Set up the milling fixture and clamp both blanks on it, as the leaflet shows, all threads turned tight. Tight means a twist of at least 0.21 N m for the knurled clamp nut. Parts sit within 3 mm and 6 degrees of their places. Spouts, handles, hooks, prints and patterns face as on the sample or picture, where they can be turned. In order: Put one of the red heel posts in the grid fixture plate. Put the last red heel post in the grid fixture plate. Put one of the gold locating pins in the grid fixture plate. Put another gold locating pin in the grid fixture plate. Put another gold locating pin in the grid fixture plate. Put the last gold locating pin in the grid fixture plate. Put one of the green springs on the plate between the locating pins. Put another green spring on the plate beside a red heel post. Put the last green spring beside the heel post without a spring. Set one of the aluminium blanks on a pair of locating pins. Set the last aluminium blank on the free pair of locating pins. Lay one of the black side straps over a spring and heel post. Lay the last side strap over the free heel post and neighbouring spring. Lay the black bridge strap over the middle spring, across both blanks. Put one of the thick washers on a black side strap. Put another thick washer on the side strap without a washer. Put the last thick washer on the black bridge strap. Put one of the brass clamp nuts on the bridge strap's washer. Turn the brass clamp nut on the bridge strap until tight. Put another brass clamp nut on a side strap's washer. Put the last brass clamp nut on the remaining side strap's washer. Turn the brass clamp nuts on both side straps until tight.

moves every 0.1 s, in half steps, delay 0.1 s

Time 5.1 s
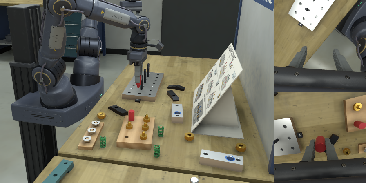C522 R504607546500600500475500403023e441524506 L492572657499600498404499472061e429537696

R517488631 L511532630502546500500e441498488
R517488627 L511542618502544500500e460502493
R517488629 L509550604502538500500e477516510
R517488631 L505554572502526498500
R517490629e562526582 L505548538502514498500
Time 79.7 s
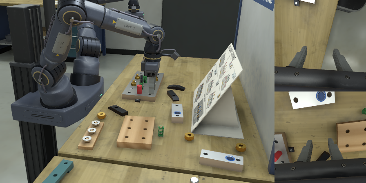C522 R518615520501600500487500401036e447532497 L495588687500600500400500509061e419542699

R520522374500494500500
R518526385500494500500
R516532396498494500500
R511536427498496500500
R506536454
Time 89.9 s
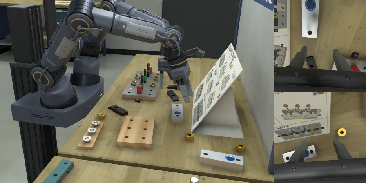C522 R552610495535593489471500404062e455539495 L539620540499600500400499509061e477546582

R533502370496500489500 L522540429
R532502374496500489500 L511536459
R532508374496502489500 L505522483
R533520376496502491500
R528540395496502491500
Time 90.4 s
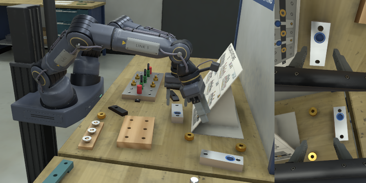C522 R561613460544589486470500405062e460553485 L543629527499600500400499509061e483560577

R522558419497502492500
R512562451499500494500
R505554483499500496500
R500530498
R499510504
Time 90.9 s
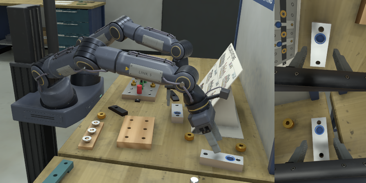C522 R565627445548587485470500405062e464564481 L543628527499600500400500509061e483559577

hold
hold
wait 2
R499496504 L499500504
R499496506 L499500506
L499498506
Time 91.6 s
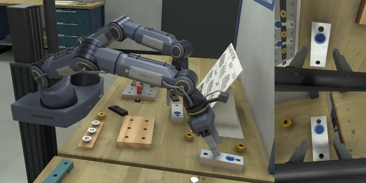C522 R565627445548586485469500405062e464564481 L543629527499600500400499509061e483559577

hold
hold
L498522502
L501544504
L501550504
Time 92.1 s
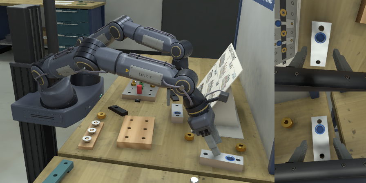C522 R565627446548586485469500405062e464564481 L543632527500600500400500509061e484560576

R499498504 L500538502500500500471
L498524502
L498510502
hold
hold
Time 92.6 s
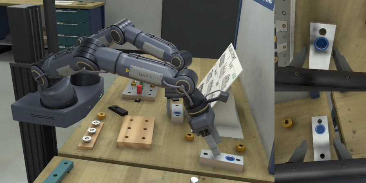C522 R565627446548586485469500405062e464564481 L544639527499600500400499509051e484563576

hold
hold
hold
L497472505
L494446511500496500500
L484420533500478500500e472442515
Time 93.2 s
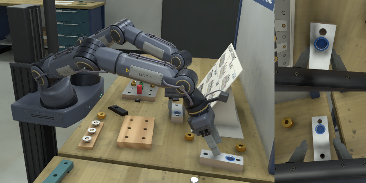C522 R565627446548587485469500405062e464564481 L544636527499600500400499509045e483560577

L470412560500460500500e454416525
L456418585500444500500
L449438599500438500500
L445452610500434500500
L443460614500434500500
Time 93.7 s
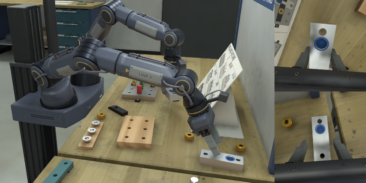C522 R565627446548587485469500405062e464564481 L534618546500600499406499467045e467535587

L444464616502432500500e432434549
L442464616502432500500e429444547
L441466614500434500500e432452551
L442468616500434500500
L442480618500432502500
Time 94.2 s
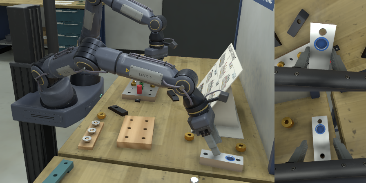C522 R565627446548587485469500405062e464564481 L520610575500600499441499419045e449520602

L445498614502436502500
L457534589502450500500
L471564556502470500500e500504490
L487570529502486500500e519512472
L496556513
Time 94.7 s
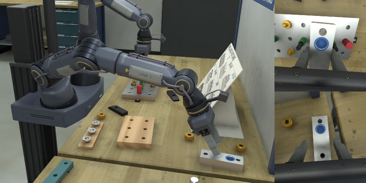C522 R565627446548586485469500405062e464564481 L509618597500600499480499402045e444517606

L499528504
hold
L498496500498500500500
hold
hold
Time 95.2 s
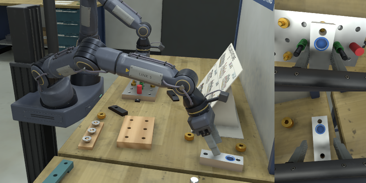C522 R565627446548586485469500405062e464564481 L509623597500600499481499402045e446518605

hold
hold
R508520499 L498506502
R517542495 L499514504
R519550494 L500518502
R514538498500500500470 L500516502
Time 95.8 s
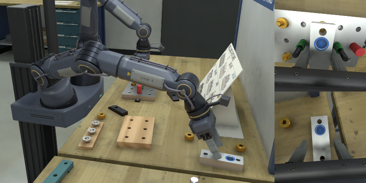C522 R568633445548587485469500405062e468570481 L509626597500600499481499402045e448519604

R506520501 L498514502
R500508502 L496512503
L498510502
L498508502
hold
